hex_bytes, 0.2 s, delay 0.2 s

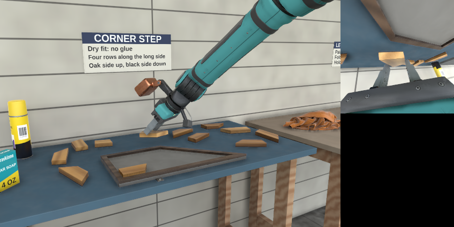R -70 251 943, -61 72 33, -48 -1 -88, 42. Camera 325, 0 20 98, 100 1 0

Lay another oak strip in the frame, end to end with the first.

87F8927928D783C8F9BAE
